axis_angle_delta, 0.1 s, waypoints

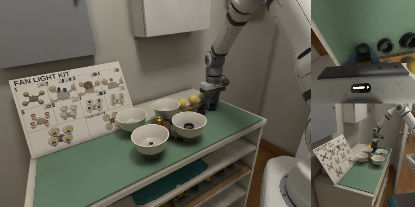R 409 -412 31, 0 0 -100, 61 79 0, 37. Base. Camera 216 378 429, 49 -76 -43, -85 -52 -7

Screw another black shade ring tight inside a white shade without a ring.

position: 0.0 0.0 0.0; rotation: 0.68 -0.68 -0.27 0.6; gripper: 2.5
base: 0.0 0.0 -0.1
